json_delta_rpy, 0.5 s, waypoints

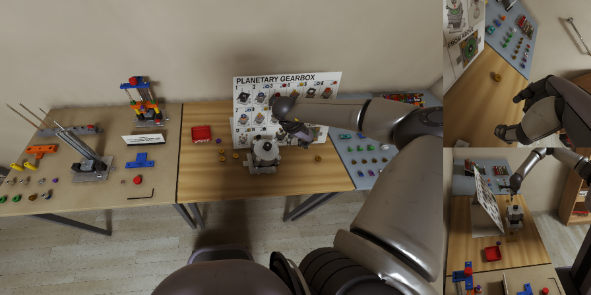R 473 -310 128, 0 0 -100, -24 -97 0, 26, tips 13 12 105, 13 66 105, 6 37 63, -9 34 56. Base. Camera 122 -7 668, 55 -4 -83, -7 -100 0

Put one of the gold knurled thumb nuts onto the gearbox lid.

{"arm": {"position": {"x": -2.9, "y": -109.2, "z": -59.9}, "rotation": {"roll": -0.2, "pitch": -0.2, "yaw": -12.8}, "grip": 0.16, "thumb": {"thumb_x": 0.5, "thumb_y": 6.9, "thumb_z": -0.5}, "index": {"index_x": 0.5, "index_y": -8.1, "index_z": -0.5}, "middle": {"middle_x": 0.0, "middle_y": 0.0, "middle_z": -1.1}, "ring": {"ring_x": 0.2, "ring_y": 0.0, "ring_z": -0.5}}}
